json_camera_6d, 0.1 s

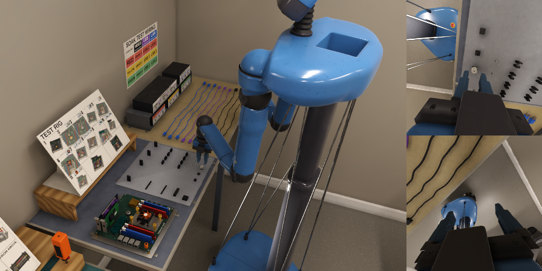R 269 -128 2081, -5 82 58, 77 -33 55, 94. L -5 124 1769, -5 82 57, -94 -23 24, 26. Base. Camera 1178, 5 -82 -58
{"right": {"position": [0.269, -0.128, 2.081], "rotation": [-0.637, -0.472, 0.609, 0.769, -0.334, 0.545], "gripper": 0.094}, "left": {"position": [-0.005, 0.124, 1.769], "rotation": [-0.326, 0.530, -0.783, -0.944, -0.225, 0.241], "gripper": 0.026}, "base": [0.000, 0.000, 0.000]}

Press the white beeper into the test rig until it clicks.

{"right": {"position": [0.269, -0.128, 2.080], "rotation": [-0.637, -0.473, 0.609, 0.769, -0.334, 0.545], "gripper": 0.094}, "left": {"position": [-0.005, 0.124, 1.769], "rotation": [-0.326, 0.534, -0.780, -0.944, -0.226, 0.241], "gripper": 0.026}, "base": [0.000, 0.000, 0.000]}
